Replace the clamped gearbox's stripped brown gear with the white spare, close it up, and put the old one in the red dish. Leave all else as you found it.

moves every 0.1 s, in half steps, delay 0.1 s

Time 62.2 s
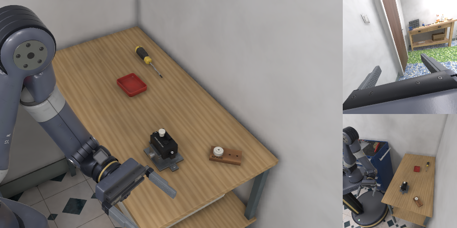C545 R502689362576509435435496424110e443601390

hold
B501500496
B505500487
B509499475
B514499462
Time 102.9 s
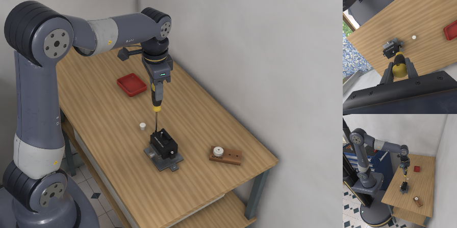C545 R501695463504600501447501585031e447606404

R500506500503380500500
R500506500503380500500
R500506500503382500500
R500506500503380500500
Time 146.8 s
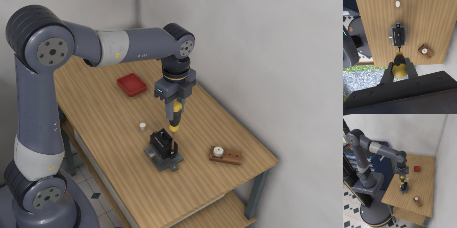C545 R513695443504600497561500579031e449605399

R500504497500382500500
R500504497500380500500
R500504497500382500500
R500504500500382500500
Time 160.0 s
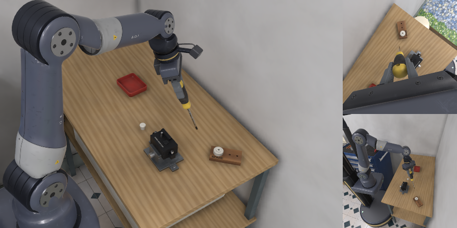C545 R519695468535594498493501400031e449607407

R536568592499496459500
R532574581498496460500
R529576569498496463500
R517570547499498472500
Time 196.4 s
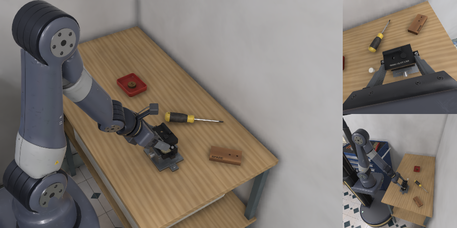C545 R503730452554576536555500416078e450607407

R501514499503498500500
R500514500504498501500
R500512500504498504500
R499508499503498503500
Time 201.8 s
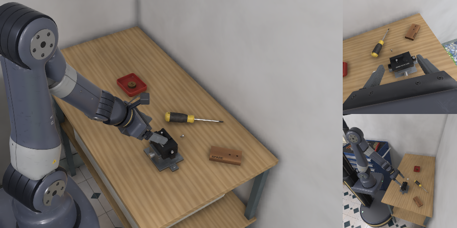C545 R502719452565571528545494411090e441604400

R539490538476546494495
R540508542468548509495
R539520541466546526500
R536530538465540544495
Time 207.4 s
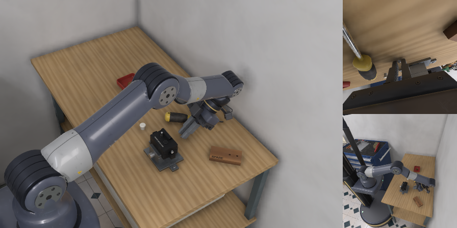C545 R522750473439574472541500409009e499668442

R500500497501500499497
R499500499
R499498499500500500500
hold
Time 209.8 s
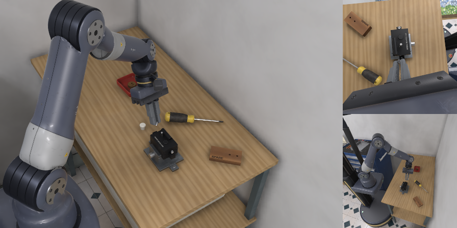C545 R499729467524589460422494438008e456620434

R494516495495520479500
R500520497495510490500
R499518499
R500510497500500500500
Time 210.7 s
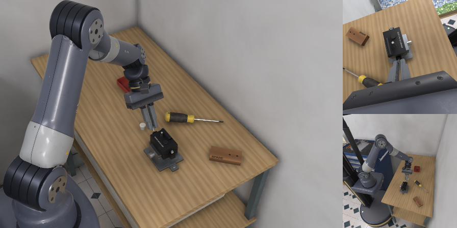C545 R498733467529585455416500446008e456624439

R508502488
R508502488
R505504491
R503504494
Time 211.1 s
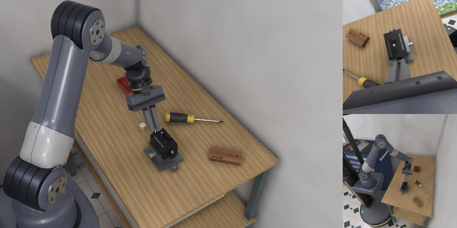C545 R500734465529585455416500446008e457624439

R500502497
hold
hold
hold
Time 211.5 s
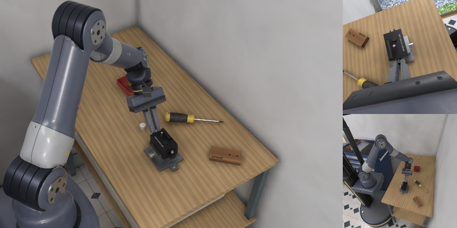C545 R500735465529585455416500446008e457624439

R500500497
hold
R500502497
R500502497
R500504497
R500504497
hold
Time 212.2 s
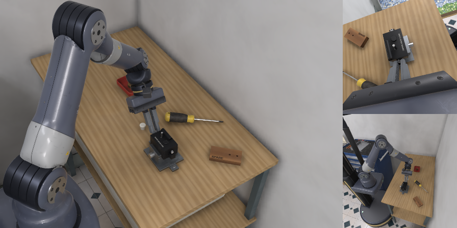C545 R500736464529585455416500446008e457624439

R500504497
hold
hold
hold
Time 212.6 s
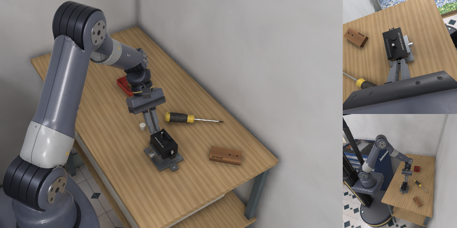C545 R500736464529585455416500446008e457624439

hold
R501500499
hold
hold
R501500499501500499512
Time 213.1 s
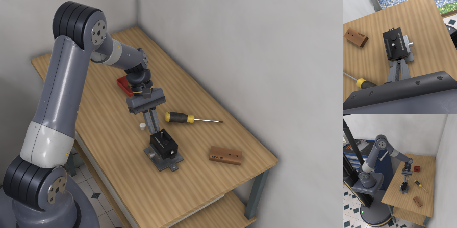C545 R500736464529585455416500446008e457624439

hold
hold
hold
hold
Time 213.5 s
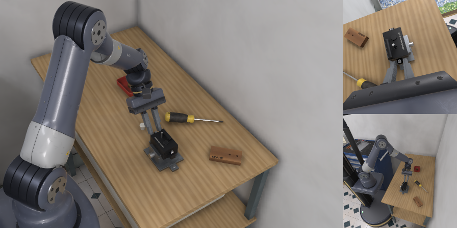C545 R500736464529585455416500446020e457624439

hold
R497480503
R494460513500496500536
R496448531500478494500
R503452551498458487500
R515472573495436482500
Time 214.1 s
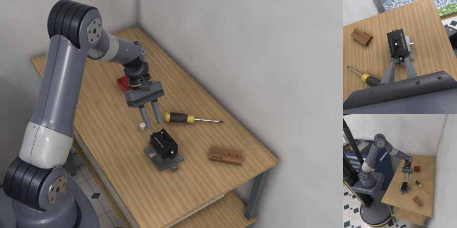C545 R499729468533584457420501440033e454622437

R530500586491422481500
R538524589488414481500
R541540580488418484500
R535544553491438489500
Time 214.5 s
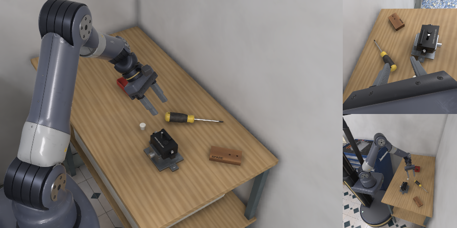C545 R505728486562575479463504407056e449624442

R527542527494460492500
R516526509498478496500
hold
hold
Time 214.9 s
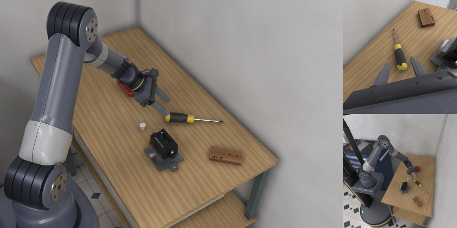C545 R511736494571571497496500400056e451628446

R500500497
hold
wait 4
R508512497
R514526496
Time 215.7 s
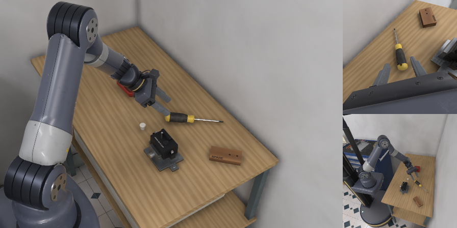C545 R511736494571571497496500400056e452628446

R518536498
R518538498
R515534498
R513528498500500500500
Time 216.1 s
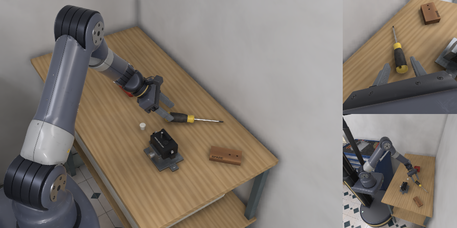C545 R514744494571571497496500400056e455633450

R511522497
R508516497
hold
hold
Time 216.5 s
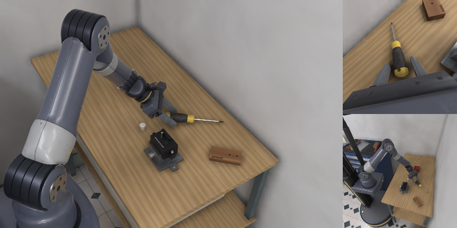C545 R517749493571571497496500400056e457637452

hold
R499500499500500500493
hold
R501498499500500500493
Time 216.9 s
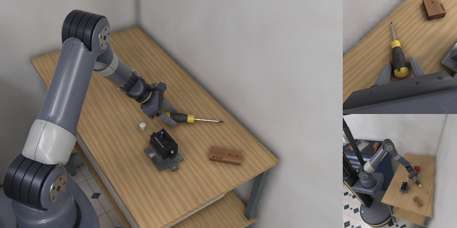C545 R516749494571571497496500400049e457637453

hold
R500498497500500500493
hold
R500498497500500500493
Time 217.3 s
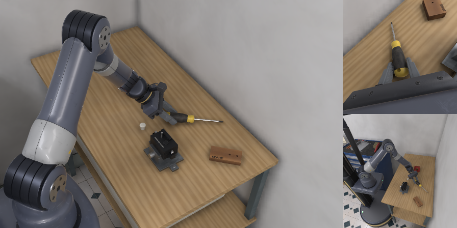C545 R517749494571571497496500400037e457637452

hold
R500498497500500500493
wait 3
R500484500
R499466499501500501500
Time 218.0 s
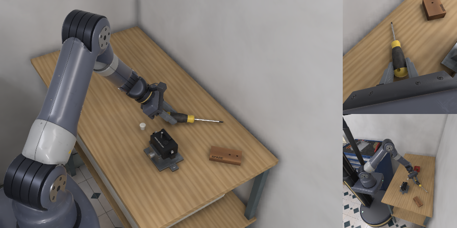C545 R517749493570571497496500400033e457636452

R492444500504504514500
R482428499506506527500
R472410499509508541500
R462402495511510550500
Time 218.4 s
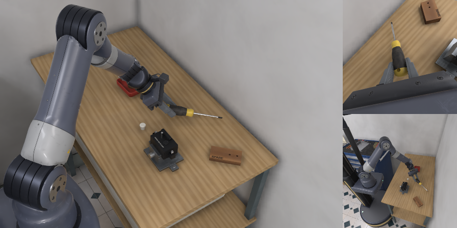C545 R515739494563578497493501400033e456629445

R457398494513512560500
R457398491515514567500
R464406486516514571500
R471414482518512573500
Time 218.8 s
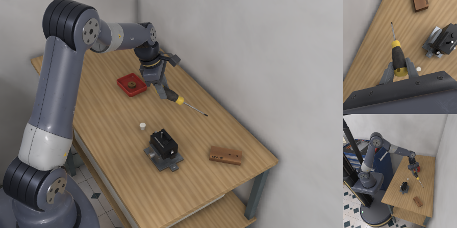C545 R506718493525597501482506402033e455617429

R482430478516512574500
R494448473516514574500
R507474469516514574500
R514496467515514570500
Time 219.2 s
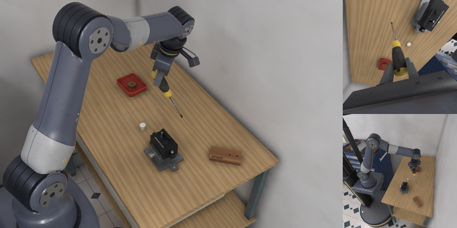C545 R502703489473595515469506405033e464617422

R517516475510510552500
R518530484506506532500
R510534492502504515500
R504532496
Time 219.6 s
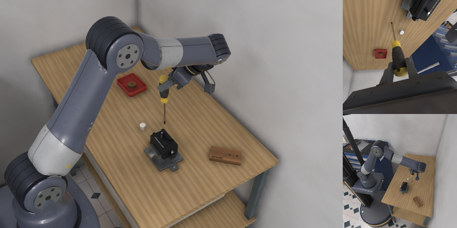C545 R505705484440576526461500408033e479625423

R500524497
R499518499
R499512499
hold
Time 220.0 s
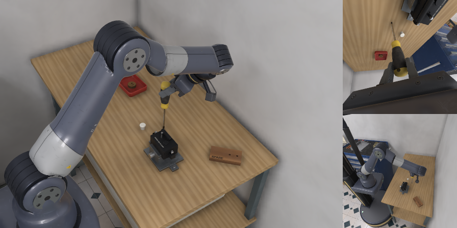C545 R506710483439574527460500408033e481627424

hold
R510514492494500486507
R522518488489500471500
R528520487485500462500
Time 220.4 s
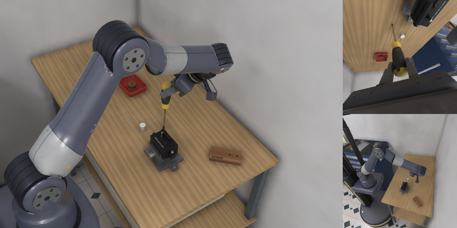C545 R507710482443578525460500408034e481627423

R524522489482500460507
R514522494481500453500
R506520497479500449500
R500516497482500454500
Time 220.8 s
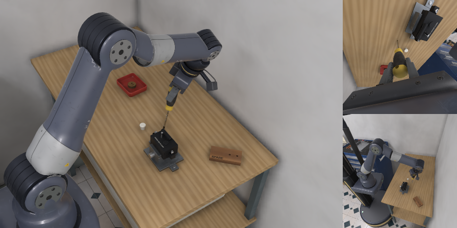C545 R512712481469594513460500408034e474622423

R499516499487500467500
R500514500493500481500
hold
hold
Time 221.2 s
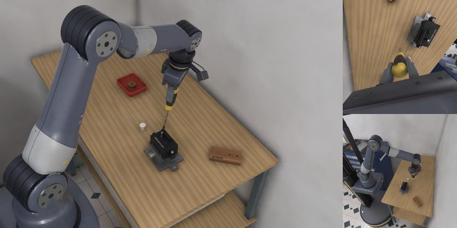C545 R512712481488599506460500408034e466618423

hold
R497508497499500499490
R497502497
R497492497
R497484497
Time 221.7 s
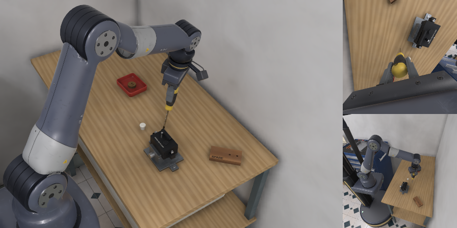C545 R512712481489599505460501408033e466618423

R499484499
hold
hold
hold
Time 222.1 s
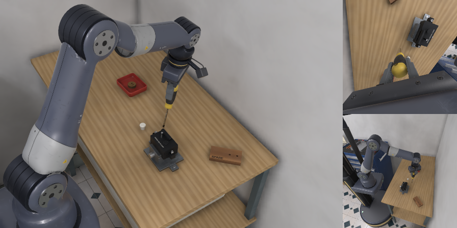C545 R512710481489599505460500408033e465617422

R498480496
R495460490500498497500
R485438475500496494500
R472424459497494492500
R465422444497492489500
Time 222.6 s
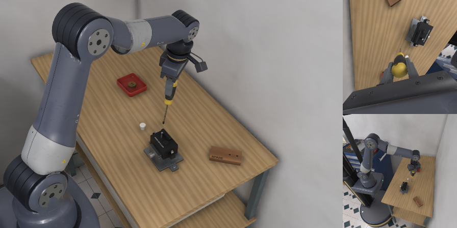C545 R511703478491599504461500408033e461614418

R460432437497490489500
R463462442497490489500
R471494455497492492500
R483514474497496494500
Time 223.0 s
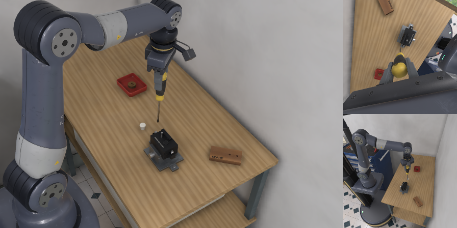C545 R503689466499600502468501405033e449606405

R495518490
hold
R500504500
hold
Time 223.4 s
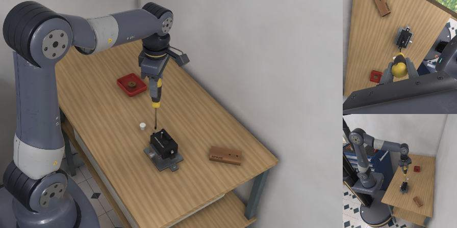C545 R500692463502600500470501405033e447605403

hold
R501504499
R503510497
R503512497
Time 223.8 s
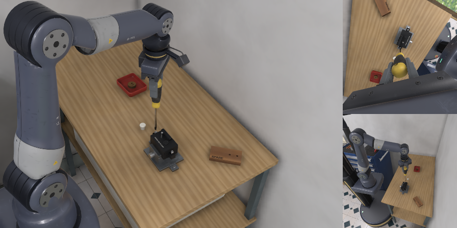C545 R501693463502600500470501405033e447606404

R501512499
R500512500
R499510499
hold
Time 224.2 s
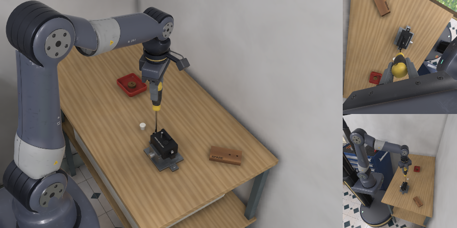C545 R501695463502600500469501405033e448606404

hold
hold
R500508500501548501500
R500508500500596500500
R500506500500614500500
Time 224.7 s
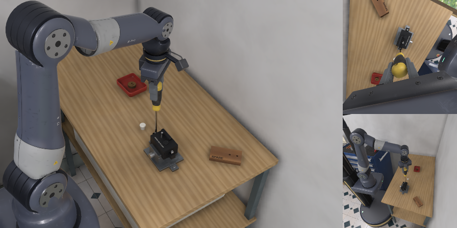C545 R501696463502600500457501410033e448606404

R500506500500618500500
R501506499501620501500
R500506500501620501500
R500506500500618500500
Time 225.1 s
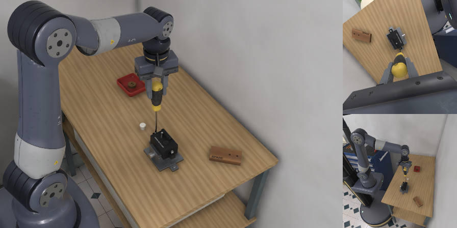C545 R501696463502600499403501474033e448606405

R501506501500618500500
R503506500501618501500
R501506499501616501500
R500506500500616500500
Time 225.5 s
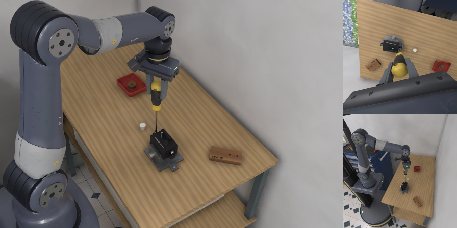C545 R501696463500600498418501558033e449606406

R500506500500618500500
R501506499501618499500
R501506499501618499500
R501506499500620500500
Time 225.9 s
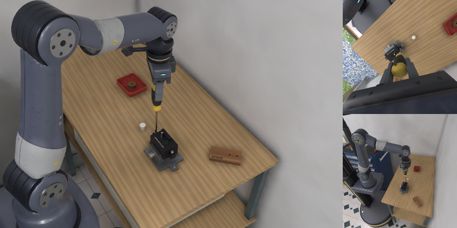C545 R501696463498600498491501600033e449606406

R500506500500618500500
R499506499500616497500
R499506499500616497500
R501506499500618500500
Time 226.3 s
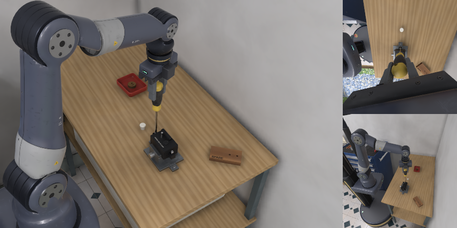C545 R501696463498600500571501571033e449606405

R501506499500610500500
R501506499500570500500
R500506497500526500500
hold
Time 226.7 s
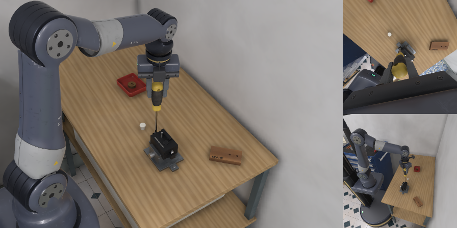C545 R501696463498600501600501505033e449606405

hold
R500498500
R500490500500492500500
R501490499501452501500
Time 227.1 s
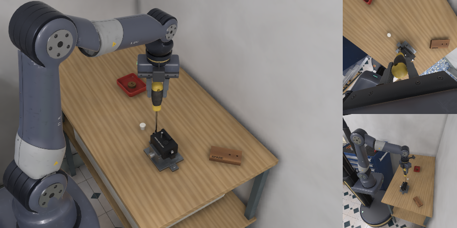C545 R501695463498600501600501504033e448606404

R500494497503408500500
R500498497501388499500
R500498500500384500500
R500500500500384500500
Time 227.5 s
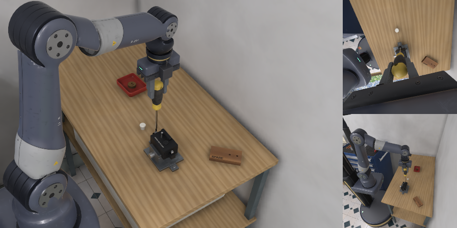C545 R501694463498600501576501566033e448606404

R500500500501384501500
R500498500501384501500
R500498500500384500500
R499498499501382499500
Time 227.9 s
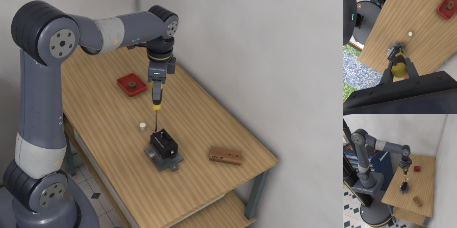C545 R501694463498600498488502599033e449606406

R499498499503382500500
R499498499501382501500
R499500499500384500500
R499500499501384499500
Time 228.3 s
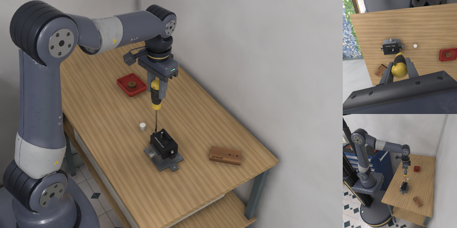C545 R501694464500600498423501563033e449606405

R500498497501382499500
R500498497500382500500
R500500497500384500500
R500500497501382501500
